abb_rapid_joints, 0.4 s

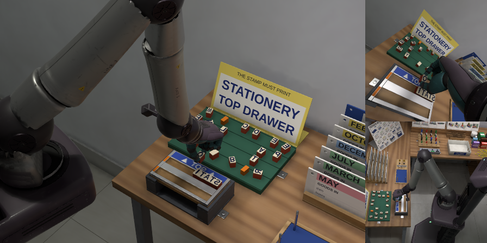R joints 26 49 12 125 -25 -27 -9, 464 -34 95, 1 0 -100, 97 24 1, 7, tips 15 32 124, 16 63 125, 7 43 65, -10 41 57, -21 41 52. Torso joints 817. Base. Camera -167 -778 1087, 46 59 -67, 77 -63 -3
MoveAbsJ [26.2,48.9,12.3,124.8,-24.9,-27.0,-9.1], vmax, fine, tool0;
g_MoveTo 6.6;
Set_thumb [15.1,31.6,124.1];
Set_index [16.1,63.0,125.4];
Set_middle [6.9,43.4,64.6];
Set_ring [-9.7,40.7,57.2];
Set_little [-21.5,40.9,51.8];
Set_torso [817.3];
Set_base [0.0,0.0,0.0];

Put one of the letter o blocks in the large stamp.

MoveAbsJ [26.7,49.5,10.8,128.7,-25.1,-31.1,-10.6], vmax, fine, tool0;
g_MoveTo 0.0;
Set_thumb [16.3,47.4,118.4];
Set_index [18.2,46.6,120.0];
Set_middle [6.9,44.4,62.6];
Set_ring [-9.8,40.8,56.9];
Set_little [-21.3,41.3,50.9];
Set_base [0.0,0.1,0.0];
